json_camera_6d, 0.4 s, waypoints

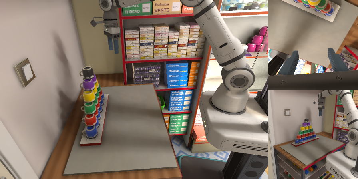R -111 -218 853, 4 85 53, -50 -44 75, 64. Base. Camera 1441, -4 -85 -53
{"arm": {"position": [-0.111, -0.218, 0.853], "rotation": [-0.867, 0.290, -0.405, -0.497, -0.443, 0.746], "gripper": 0.064}, "base": [0.000, 0.000, 0.000]}

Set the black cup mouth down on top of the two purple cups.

{"arm": {"position": [-0.094, -0.225, 0.868], "rotation": [-0.867, 0.294, -0.403, -0.497, -0.444, 0.746], "gripper": 0.064}, "base": [0.000, 0.000, 0.000]}
